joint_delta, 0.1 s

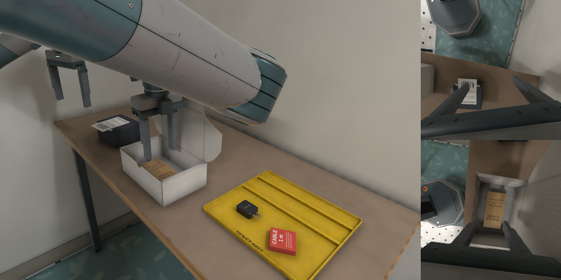R joints 60 26 -78 94 -117 90 -4, 590 -103 112, 1 0 -100, 94 -35 1, 70. L joints 41 26 -24 87 39 -115 22, 651 314 163, 0 0 -100, 0 100 0, 128. Torso joints 843. Base. Camera 33 -536 502, 80 40 -46, 46 -89 4

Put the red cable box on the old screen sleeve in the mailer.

R488589504599513504491500 B500500500
